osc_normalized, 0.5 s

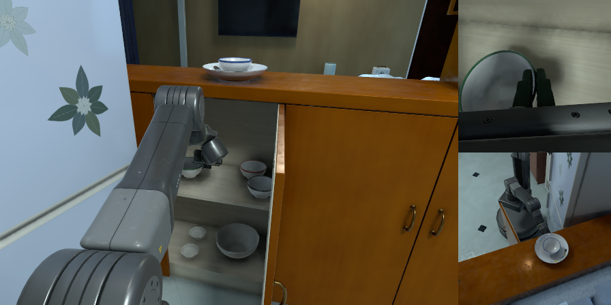R 535 740 88, 16 80 -58, 92 -33 -22, 5. Camera 72 -262 634, 46 78 -41, 86 -50 1

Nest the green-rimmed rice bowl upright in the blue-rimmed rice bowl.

[-0.067, -0.154, 0.120, -0.001, -0.001, -0.025, 1.00]
